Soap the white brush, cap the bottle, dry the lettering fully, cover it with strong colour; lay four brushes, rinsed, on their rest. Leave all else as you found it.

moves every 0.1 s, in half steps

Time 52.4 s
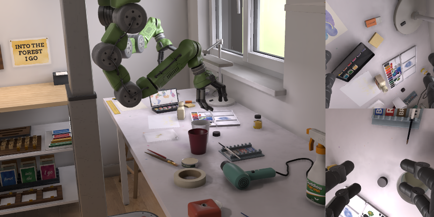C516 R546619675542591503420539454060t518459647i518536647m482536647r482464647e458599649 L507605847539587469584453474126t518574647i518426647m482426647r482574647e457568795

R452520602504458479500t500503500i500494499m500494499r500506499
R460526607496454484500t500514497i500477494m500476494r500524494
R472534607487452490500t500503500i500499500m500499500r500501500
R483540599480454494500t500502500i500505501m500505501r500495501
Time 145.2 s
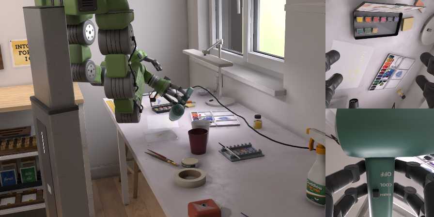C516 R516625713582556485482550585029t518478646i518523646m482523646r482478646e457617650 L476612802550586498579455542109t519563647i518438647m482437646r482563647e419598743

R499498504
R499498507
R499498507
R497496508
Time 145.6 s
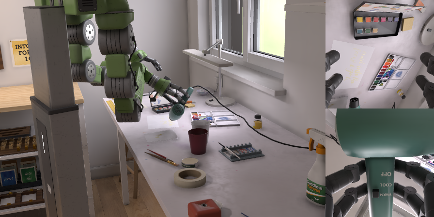C516 R516626715582556484482550585029t518478646i518523646m482523646r482478646e457617652 L476612802550586498579455542109t519563647i518438647m482437646r482563647e419598743

R497496511
R497496514
R499498516
R497498517
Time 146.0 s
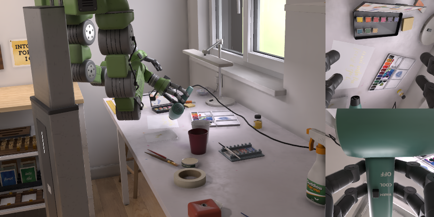C516 R516625719582556484482550585029t518478646i518523646m482523646r482478646e457616655 L476612802550586498579455542109t519563647i518438647m482437646r482563647e419598743

R497498517
R497496517
R499496518
R499496518
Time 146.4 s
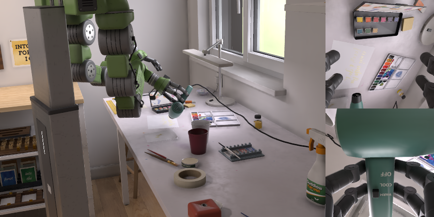C516 R516625723582555484482550585029t518478646i518523646m482523646r482478646e457614659 L476612802550586498579455542109t519563647i518438647m482437646r482563647e419598743

R497496517
R497496517
R497498514
R497498514
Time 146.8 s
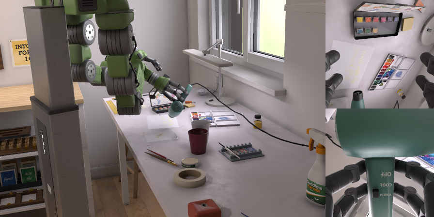C516 R516625727582555484482550585029t518478646i518523646m482523646r482478646e458612663 L476612802550586498579455542109t519563647i518438647m482437646r482563647e419598743

R499498513
R499496510
R497496508
R497498506
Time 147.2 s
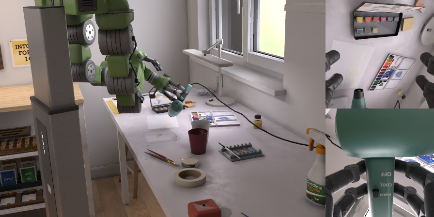C516 R515626730582556484482550585029t518478646i518523646m482523646r482478646e458611665 L476612802550586498579455542109t519563647i518438647m482437646r482563647e419598743

R497498503
R499496501
hold
hold
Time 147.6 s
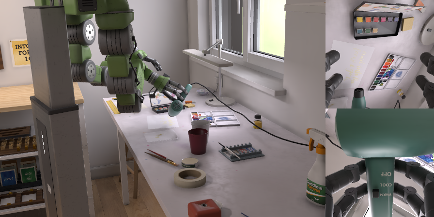C516 R515625731582556485482550585029t518478646i518523646m482523646r482478646e458611666 L476612802550586498579455542109t519563647i518438647m482437646r482563647e419598743

hold
hold
R499496496
R499496493
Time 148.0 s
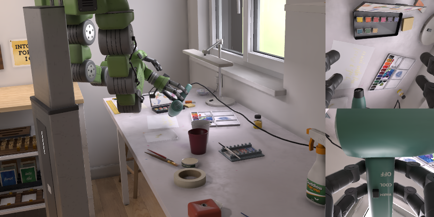C516 R515625730582556485482550585029t518478646i518523646m482523646r482478646e458611666 L476612802550586498579455542109t519563647i518438647m482437646r482563647e419598743

R500498489
R500498486
R499498484
R499496484
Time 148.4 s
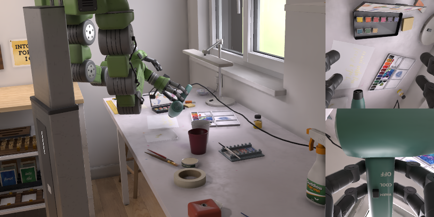C516 R516626728582556485482550585029t518478646i518523646m482523646r482478646e458612664 L476612802550586498579455542109t519563647i518438647m482437646r482563647e419598743

R499496482
R500498480
R499498479
R499496479
